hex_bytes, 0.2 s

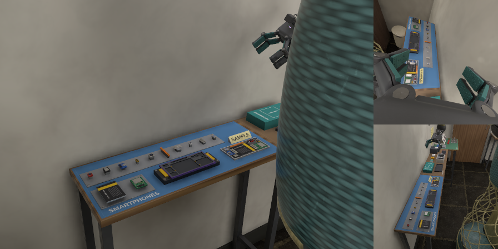R 267 321 1143, -76 63 -16, -30 -13 94, 112. Camera 636, 1 46 89, 100 -2 0

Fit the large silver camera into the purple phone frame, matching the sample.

7846949379537BF8FE004
